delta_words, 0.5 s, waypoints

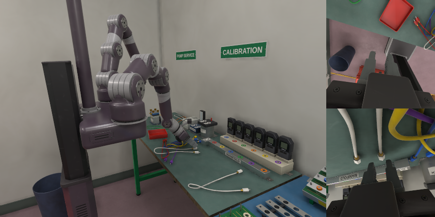R 161 495 1032, 69 71 10, -14 -1 99, 23. L -167 226 1276, 1 100 1, 51 0 -86, 23. Base. Camera 533, -1 25 97, 100 5 0

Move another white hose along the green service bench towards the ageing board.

R left 3 down 17 away 5 cw 4 close 1 L away 1 tipaway 0 B500500500
